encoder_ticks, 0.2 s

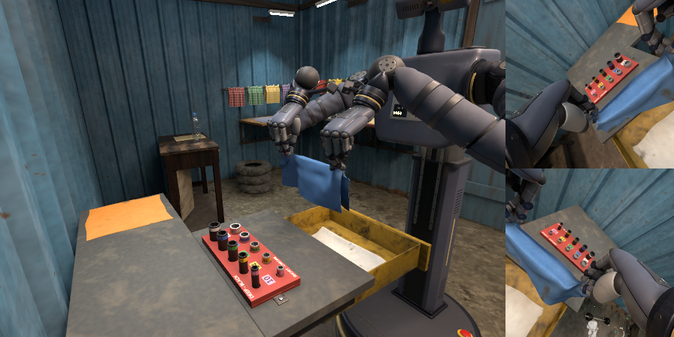R joints 59 30 -46 118 42 -103 48, 524 -104 1025, 1 0 -100, 98 18 1, 0, tips 17 33 123, 23 48 124, 7 44 124, -10 43 56, -22 41 51. L joints 61 27 -49 117 42 -103 51, 523 81 1025, 0 0 -100, -98 19 0, 0, tips 18 -38 123, 23 -50 126, 5 -38 120, -10 -43 56, -22 -42 51. Torso joints 683. Base. Camera 973 496 1207, -47 -84 -29, -86 50 -5
2721,2390,1529,3391,2531,874,2598,0,17,33,123,23,48,124,7,44,124,-10,43,56,-22,41,51,2746,2359,1490,3375,2527,874,2626,0,18,-38,123,23,-50,126,5,-38,120,-10,-43,56,-22,-42,51,683,0,0,2048

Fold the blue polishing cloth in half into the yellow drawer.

2721,2390,1529,3391,2531,874,2598,0,17,50,117,22,42,121,5,37,120,-10,44,55,-21,41,51,2746,2359,1490,3375,2527,874,2626,0,18,-56,116,20,-38,121,5,-37,119,-10,-43,56,-21,-41,51,683,0,0,2048
